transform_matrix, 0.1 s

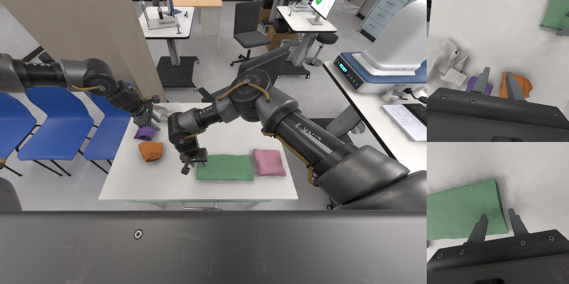R 397 71 832, 0 -12 -99, 0 99 -12, 45. L 548 261 951, 15 -26 -95, -99 -7 -14, 35. Base. Camera 120 0 1475, 53 0 -85, 0 -100 0
right matrix: -1.000 0.004 0.002 0.397 0.003 0.993 -0.118 0.071 -0.003 -0.118 -0.993 0.832; gripper: 0.045
left matrix: 0.033 -0.988 0.150 0.548 -0.962 -0.072 -0.263 0.261 0.270 -0.136 -0.953 0.951; gripper: 0.035
base: 0.000 0.000 0.000

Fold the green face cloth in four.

right matrix: -1.000 -0.001 0.003 0.397 -0.001 0.993 -0.118 0.071 -0.003 -0.118 -0.993 0.828
